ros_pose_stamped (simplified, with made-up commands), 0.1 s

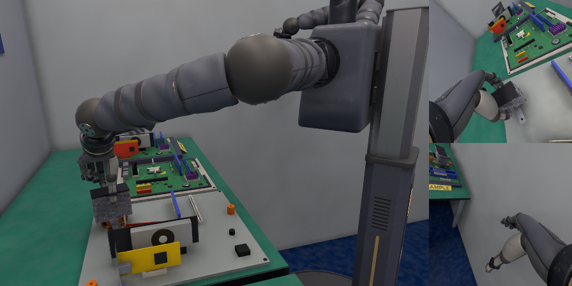R 461 -353 293, 0 0 -100, 100 0 0, 96, tips 15 -12 123, 21 106 124, 4 106 125, -13 107 122, -28 104 102. L 384 567 88, 0 0 -100, -91 42 0, 60, tips 15 -9 125, 24 -84 125, 7 -84 125, -10 -41 66, -21 -39 60. Base. Camera -202 921 388, 59 -76 -29, -80 -60 -3
right_pose: {position: {x: 0.4609, y: -0.3526, z: 0.2928}, orientation: {x: -0.707, y: -0.707, z: 0.000, w: 0.000}}
right_gripper: {position: 0.0960}
right_thumb: {thumb_x: 0.0149, thumb_y: -0.0120, thumb_z: 0.1231}
right_index: {index_x: 0.0211, index_y: 0.1057, index_z: 0.1242}
right_middle: {middle_x: 0.0039, middle_y: 0.1063, middle_z: 0.1253}
right_ring: {ring_x: -0.0126, ring_y: 0.1067, ring_z: 0.1216}
right_little: {little_x: -0.0282, little_y: 0.1044, little_z: 0.1022}
left_pose: {position: {x: 0.3844, y: 0.5669, z: 0.0884}, orientation: {x: -0.539, y: 0.842, z: -0.001, w: 0.000}}
left_gripper: {position: 0.0601}
left_thumb: {thumb_x: 0.0152, thumb_y: -0.0090, thumb_z: 0.1246}
left_index: {index_x: 0.0241, index_y: -0.0843, index_z: 0.1253}
left_middle: {middle_x: 0.0066, middle_y: -0.0840, middle_z: 0.1255}
left_ring: {ring_x: -0.0098, ring_y: -0.0407, ring_z: 0.0659}
left_little: {little_x: -0.0214, little_y: -0.0390, little_z: 0.0595}
base: {forward: 0.0000, left: 0.0000, turn_left: 0.000}

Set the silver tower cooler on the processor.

right_pose: {position: {x: 0.4608, y: -0.3530, z: 0.2926}, orientation: {x: -0.707, y: -0.707, z: 0.000, w: 0.000}}
left_pose: {position: {x: 0.3847, y: 0.5670, z: 0.0814}, orientation: {x: -0.539, y: 0.842, z: -0.001, w: 0.002}}
left_gripper: {position: 0.0607}
left_thumb: {thumb_x: 0.0154, thumb_y: -0.0088, thumb_z: 0.1246}
left_index: {index_x: 0.0240, index_y: -0.0851, index_z: 0.1253}
left_middle: {middle_x: 0.0066, middle_y: -0.0842, middle_z: 0.1255}
left_ring: {ring_x: -0.0098, ring_y: -0.0407, ring_z: 0.0656}
left_little: {little_x: -0.0212, little_y: -0.0390, little_z: 0.0597}
base: {forward: 0.0003, left: 0.0000, turn_left: 0.001}
